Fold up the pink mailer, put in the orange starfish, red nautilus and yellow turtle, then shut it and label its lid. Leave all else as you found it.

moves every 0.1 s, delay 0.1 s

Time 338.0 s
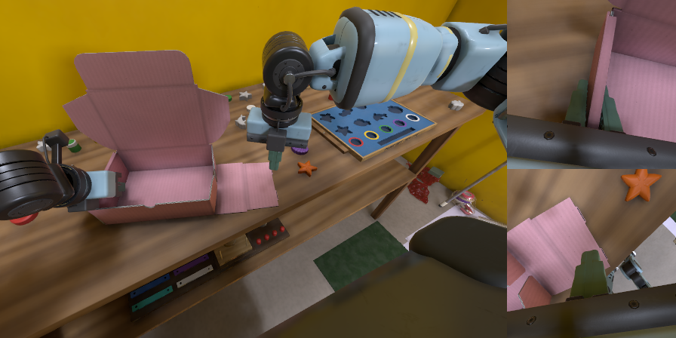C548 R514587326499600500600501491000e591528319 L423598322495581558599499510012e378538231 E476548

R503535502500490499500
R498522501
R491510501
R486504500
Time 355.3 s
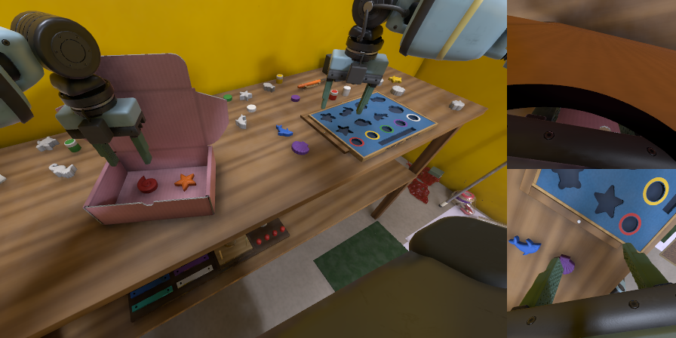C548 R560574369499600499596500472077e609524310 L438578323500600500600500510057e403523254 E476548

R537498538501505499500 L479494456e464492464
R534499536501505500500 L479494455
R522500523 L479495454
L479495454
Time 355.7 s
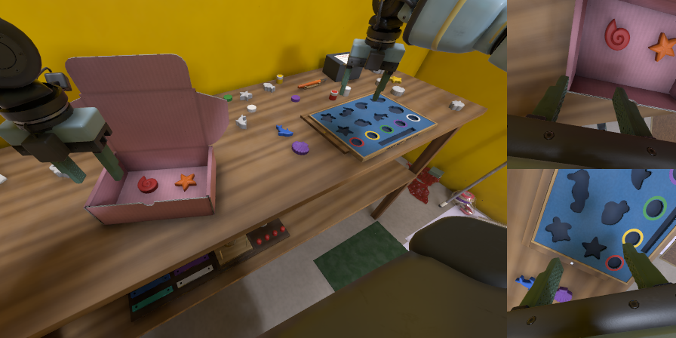C548 R576574385499600500594501465077e602526313 L431574307500600500600500510057e389520241 E476548

R499499501501500499500 L479495454
L479494454500500500500e477499457
L479494454e479501455
L479495454e482502454
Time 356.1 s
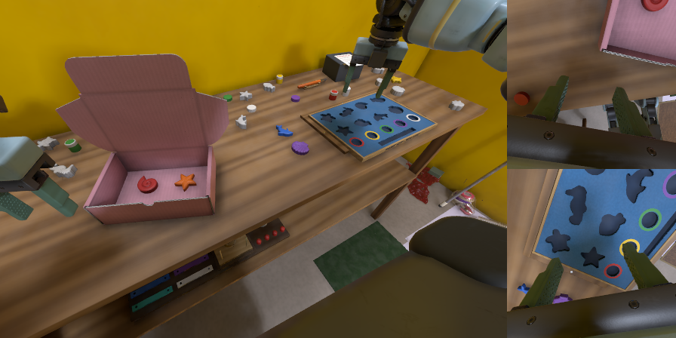C548 R578574387500600500593500465077e601526314 L422572287500600501600500510057e378520223 E476548

L479495455
L479495455
L479494455
L481494458
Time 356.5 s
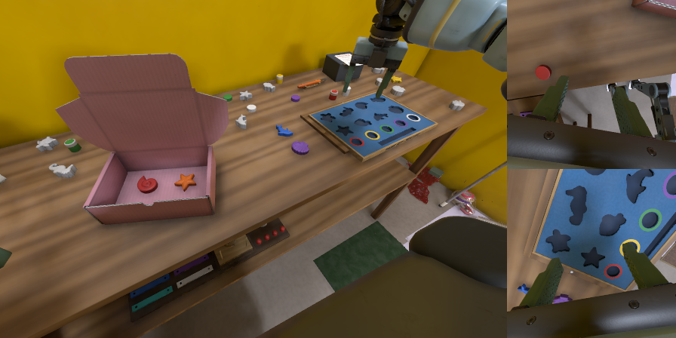C548 R578574387500600500593500465077e601526314 L413569267500600501600500510057e371522202 E476548

L488497474
L496499491
hold
hold
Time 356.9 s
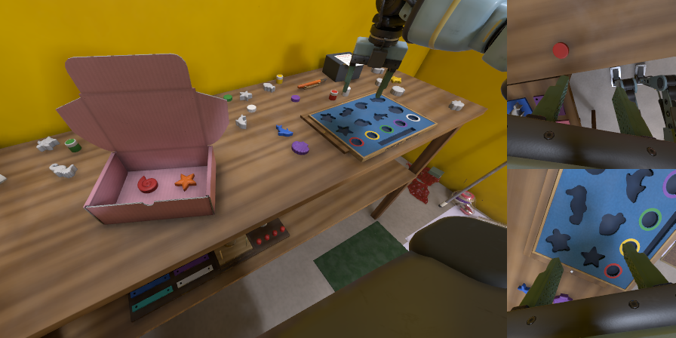C548 R578574387500600500593500464077e601526314 L407567256500600501600500510057e369525189 E476548

hold
hold
B500499500
B501497500
B501494501
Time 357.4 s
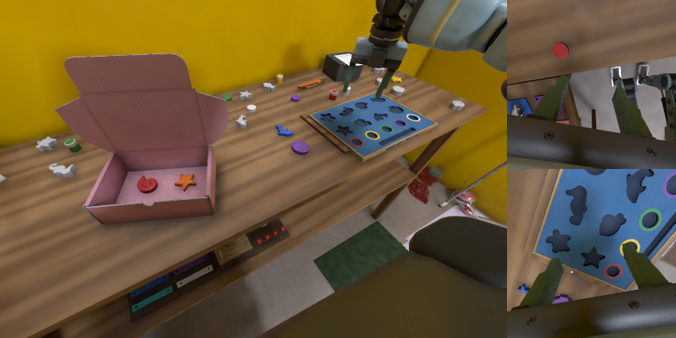C548 R578574387500600500593500464077e601526314 L407567256500600500600500510057e369525190 E476548

B502491501
B503488501
B504485501
B505482502
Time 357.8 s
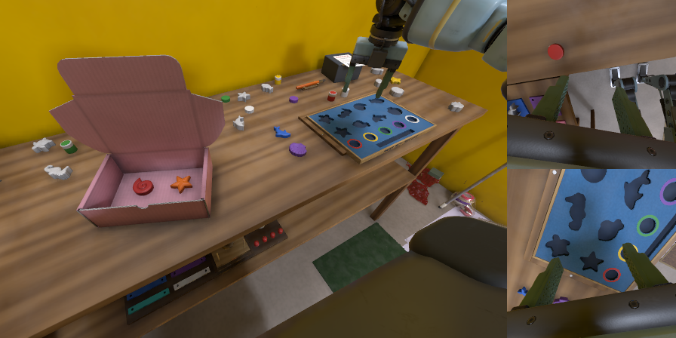C548 R578574387500600501593500464077e601526314 L407567256500600500600500510057e369525190 E476548

B505480502
B505477503
B506474503
B507472503
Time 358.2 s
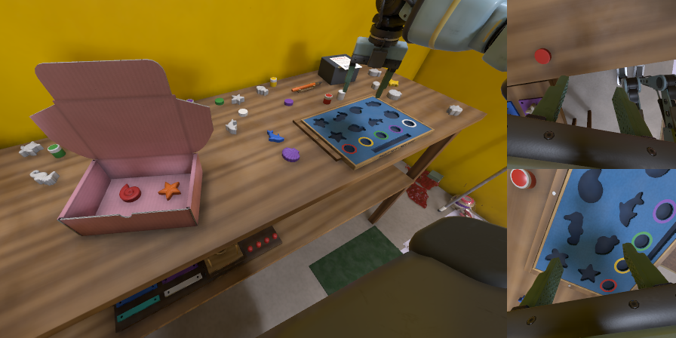C548 R578574387500600500593500464077e601526314 L408567256500600500600500510057e369525190 E476548

B508470503
B508468503
B508466503
B509465503
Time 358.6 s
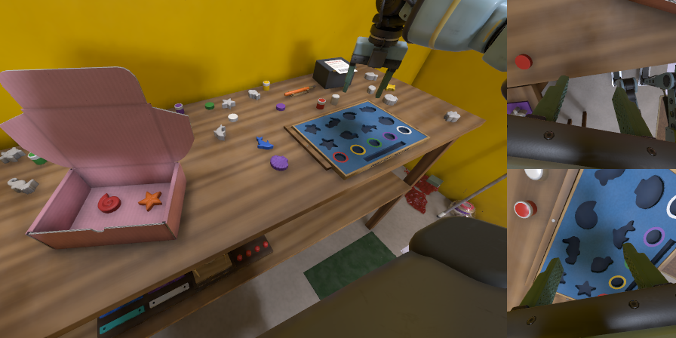C548 R578574387500600500593500464077e601526314 L408567256500600500600500510057e369525190 E476548

B509464504
B509462504
B510461504
B510461504
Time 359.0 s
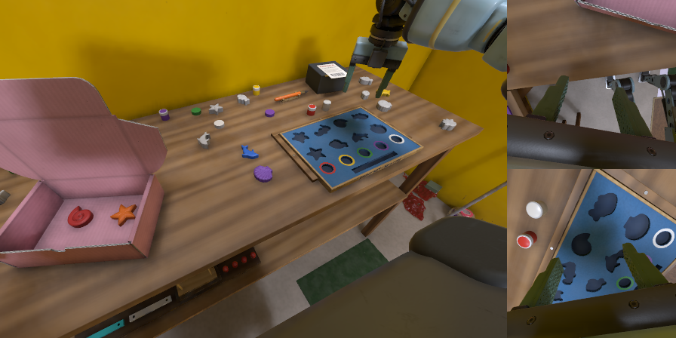C549 R578574387500600500593500464077e601526314 L408567256500600500600500510057e369525190 E476548

B510460504
B510460504
B510460504
B510460504
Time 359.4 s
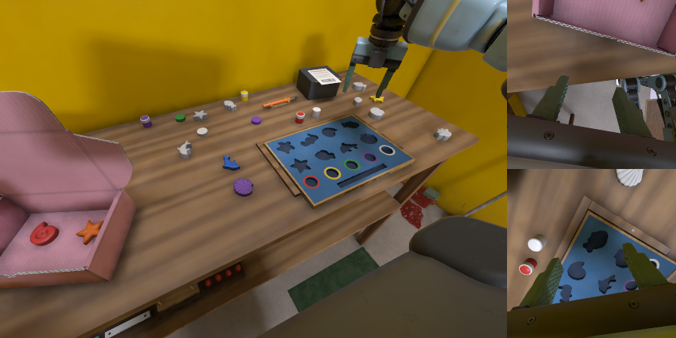C548 R578574387500600500593500464077e601526314 L407567256500600500600500510057e369525190 E476548

B510461504
B509462504
B509463504
B509464504
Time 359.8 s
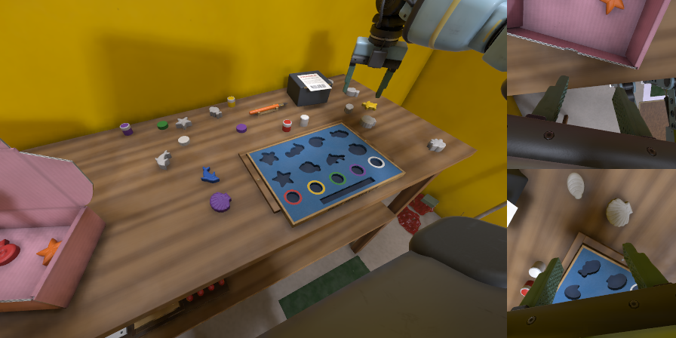C549 R578574387500600500593500464077e601526314 L407567256500600500600500510057e369525190 E476548

B509465504
B508466503
B508468503
L500500499 B507471503
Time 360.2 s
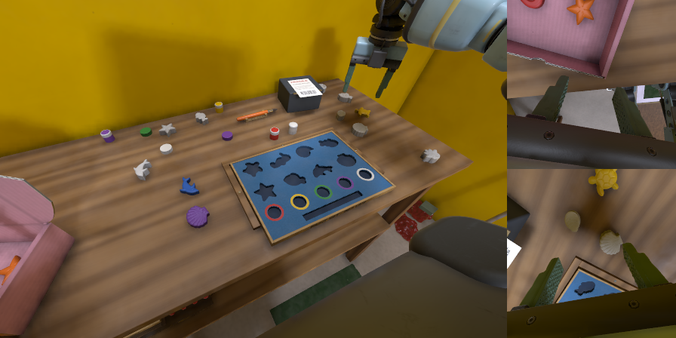C549 R578574387500600500593500464077e601526314 L407567256500600500600500510057e369525190 E476548

B507473503
B506475503
B506478502
B505481502
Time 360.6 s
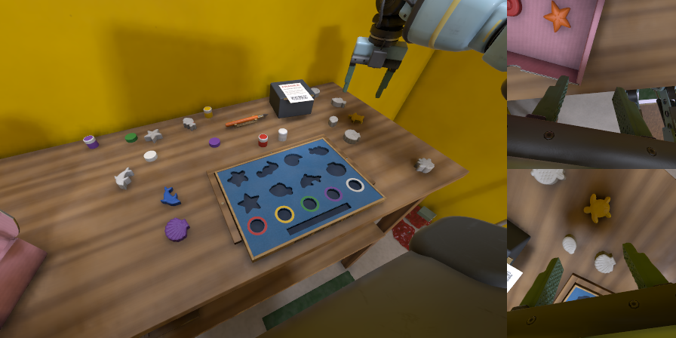C549 R578574387500600500593500464077e601526314 L407567256500600500600500510057e369525190 E476548

B504483502
B503486502
B503489501
B502492500
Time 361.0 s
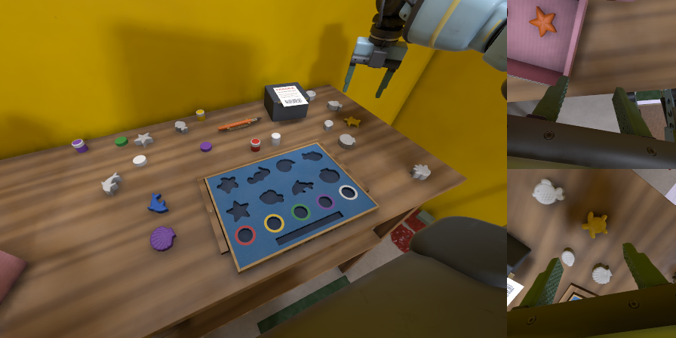C549 R577574387500600500593500464077e601526314 L407567256500600500600500510057e369525189 E476548

B501495500
hold
hold
hold
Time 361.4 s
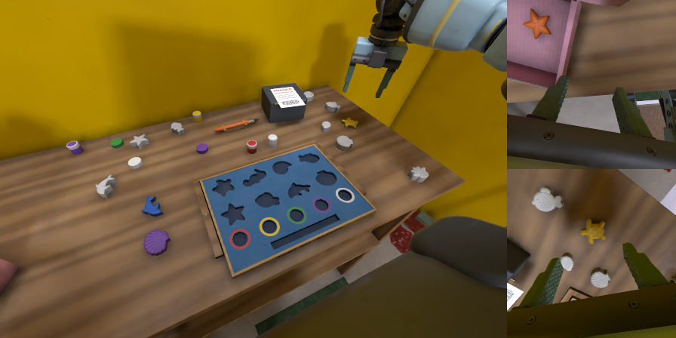C549 R577574387500600500593500464077e601526314 L407567256500600500600500510057e369525189 E476548

hold
hold
R502518501500496500496
R503536501500492500500
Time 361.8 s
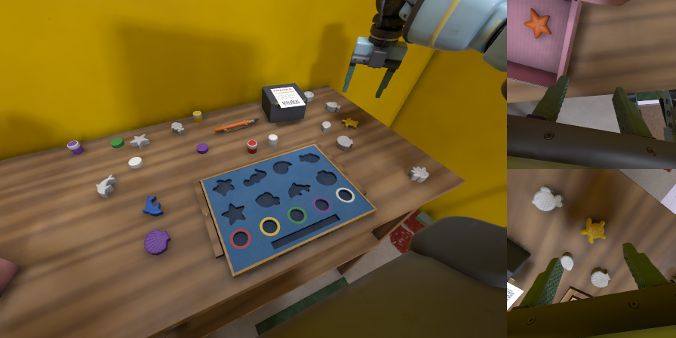C548 R578574387500600500593500464077e601526314 L407567256500600500600500510057e369525190 E476548

R504545501499491500500
R503542501500491500495
R501535501
R500527500500498500495
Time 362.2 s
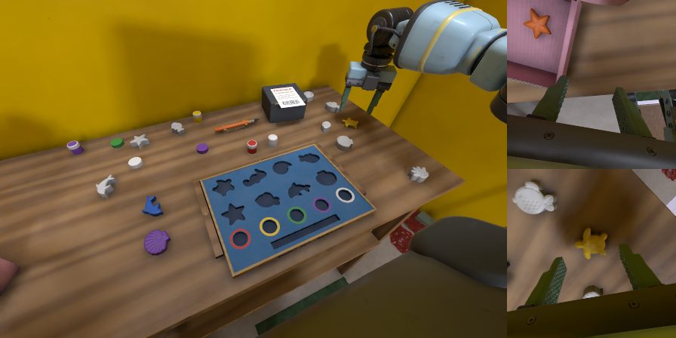C549 R579590388500600500597500476068e602533314 L407567256500600500600500510057e369525189 E476548

R500519500
R500513500
R500506500
hold
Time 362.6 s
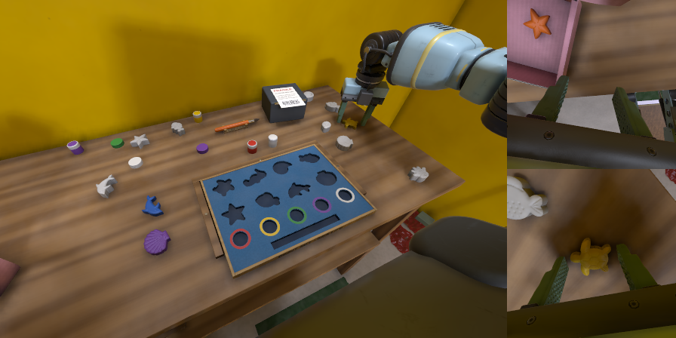C549 R579600388500600500598500478063e602537315 L407567256500600500600500510057e369525190 E476548

hold
R500500500500500500495
hold
R500500500500500500495
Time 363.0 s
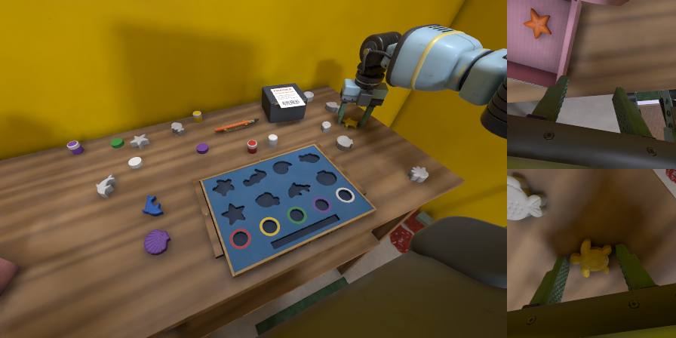C548 R579600388500600500598500478058e602537315 L407567256500600500600500510057e369525190 E476548

hold
R500500500500500500495
hold
R500500500500500500495
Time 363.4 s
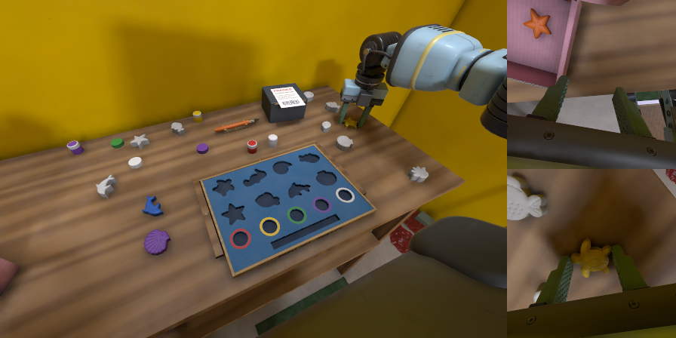C548 R579600388500600500598500478050e602537315 L407567256500600500600500510057e369525190 E476548

hold
R500500500500500500495
hold
R500500500500500500504
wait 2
R500494500
R500485500
R500468500
R498453498
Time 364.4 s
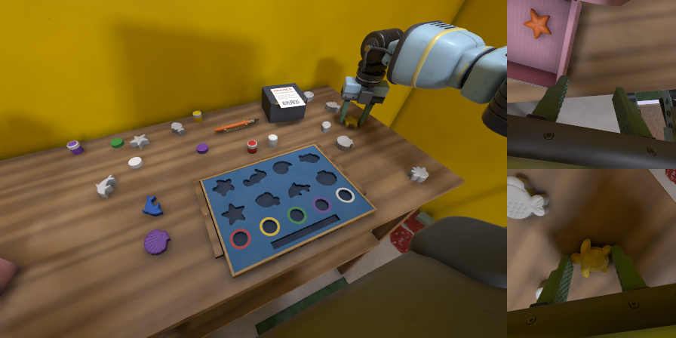C549 R579597388500600500598500478050e602536315 L407567256500600500600500510057e369525190 E476548

R492449491e504476494
R484456483
R473472473
R464488465499499500500
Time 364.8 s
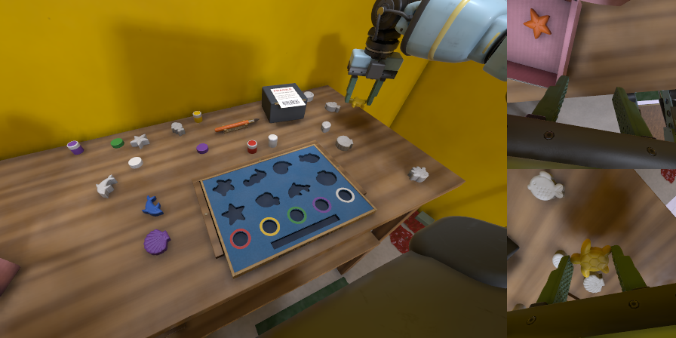C548 R576578384500600501598500478050e604527313 L407567256500600500600500510057e369525190 E476548

R461497462499497500500
R460500461500496500500
R460500461500496501500e504497497
R460500460499495501500e500495499
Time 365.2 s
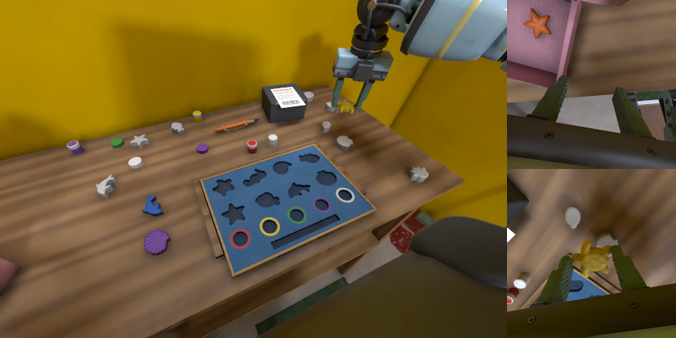C548 R560574369501600501598499481050e609526310 L407567256500600500600500510057e369525190 E476548

R459500460499495501500e495495502
R459500461499495500500e491494504
R460500461499496500500
R460500461500496501500
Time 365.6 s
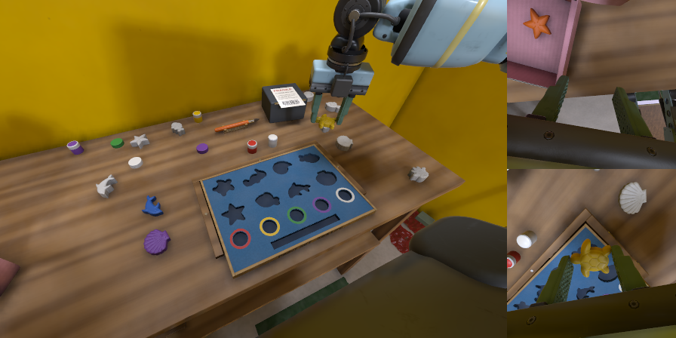C548 R543574352500600500599500488050e608523310 L407567256500600500600500510057e369525190 E476548

R460500461500495501500
R460500461499495500500e478492509
R460500461499496500500e474489509
R460500461500496500500e470489509
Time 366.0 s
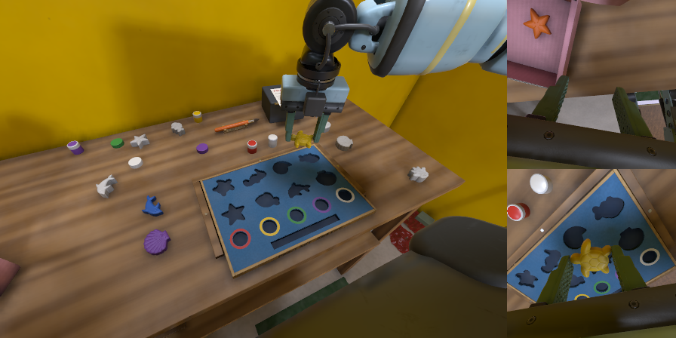C548 R526574335500600500600500495050e600521313 L407567256500600500600500510057e369525190 E476548

R461500461500495501500e467492509
R461499461500495501500e466492508
R461499461499496500500e461491507
R460500460499496500500e457490505
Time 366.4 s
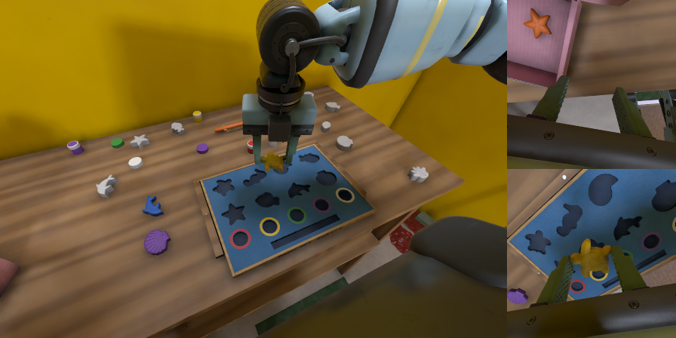C548 R509574318500600501600500501050e586517317 L407568256500600500600500510057e369525190 E476548

R460500461500495500500e457490503
R460499461500495501500e454491500
R461499461500496501500e453492497
R464500463500496500500e454494495
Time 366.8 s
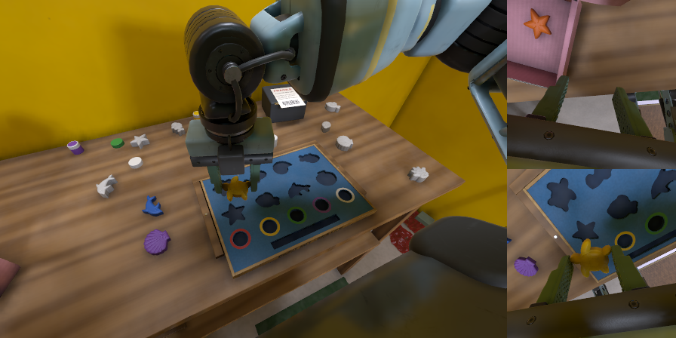C548 R492574301500600500600500508050e567512318 L407567256500600500600500510057e369525190 E476548

R477500477e471496496
R492500492
R500500500499500501500
hold
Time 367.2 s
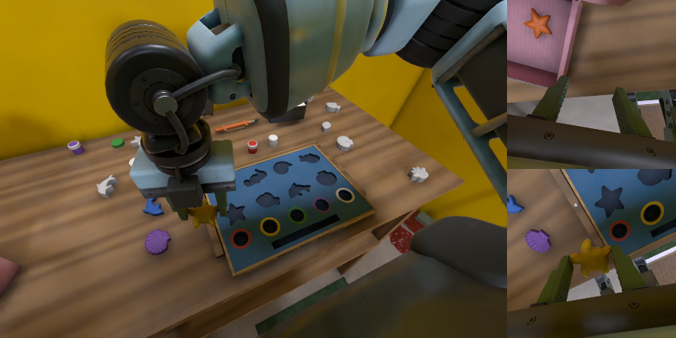C548 R482574290501600500599499512050e554510317 L407568256500600500600500510057e369525190 E476548

hold
B500502500
B499505499
B498508499
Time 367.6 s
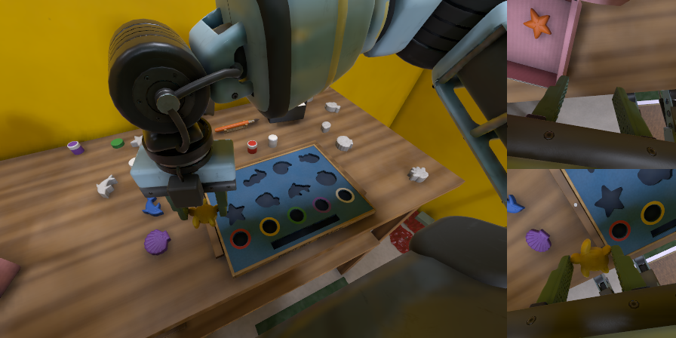C549 R482574290500600500599500512050e554511317 L407568256500600500600500510057e369525190 E476548

B498510499
R500500500 B497513498
B496517498
B496520497
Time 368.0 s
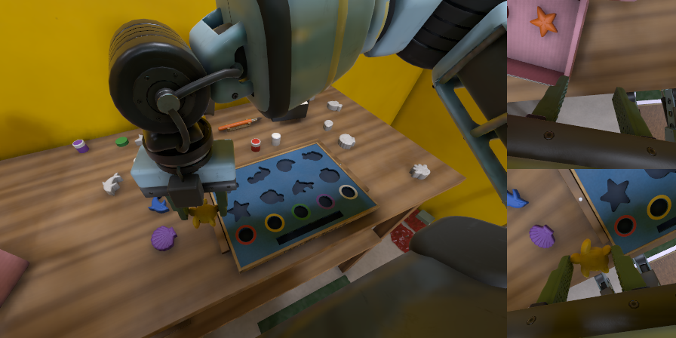C549 R482574290500600500599500512050e554511317 L407568256500600500600500510057e369525189 E476548

B496522497
B495525497
B494527497
B494529496
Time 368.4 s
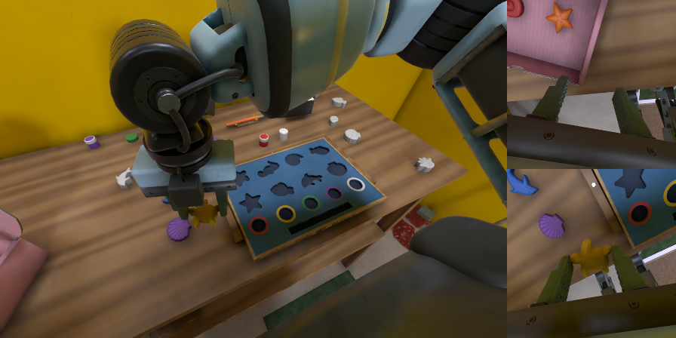C549 R482574291500600500599500512050e554511317 L407568256500600500600500510057e369525189 E476548

B493531496
B493534496
B493535495
B492536495
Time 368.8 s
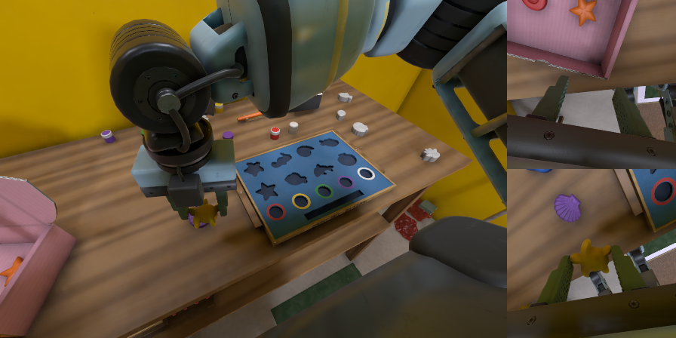C549 R482574291500600500599500512050e554511317 L407568256500600500600500510057e369525189 E476548

B492538495
B492539495
B492539495
B492540495
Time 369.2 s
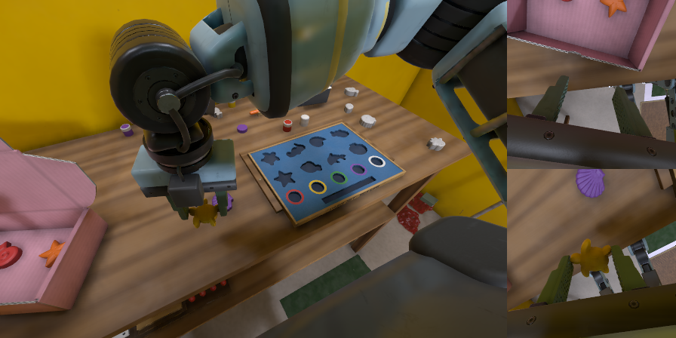C548 R482574291500600500599500512050e554511317 L407568256500600500600500510057e369525190 E476548

B492540495
B492540494
B491540494
B491539495
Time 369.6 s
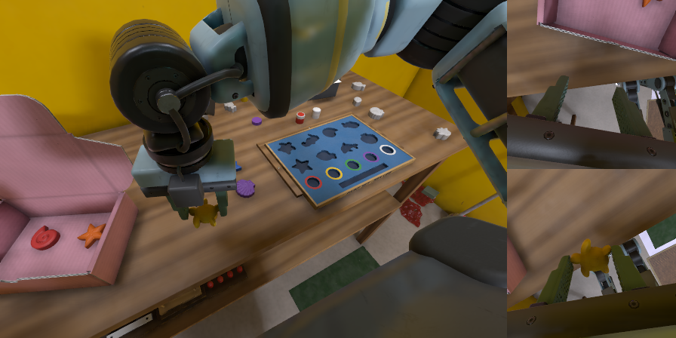C548 R482574291500600500599500512050e555511317 L407568256500600500600500510057e369525190 E476548

B492538495
B493538495
B493537495
B493535496
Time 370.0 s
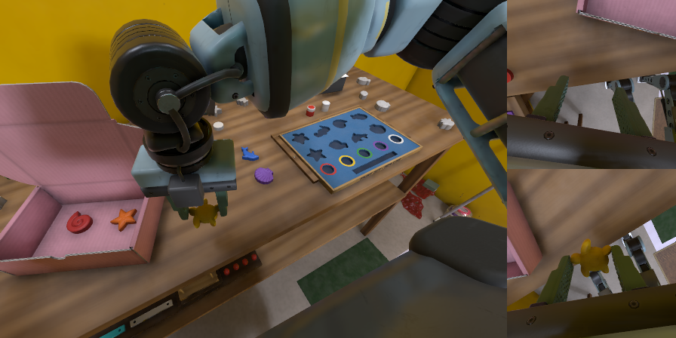C548 R482574291500600500599500512050e554511317 L407568256500600500600500510057e369525190 E476548

B493533496
B493531496
B493529496
B494527496
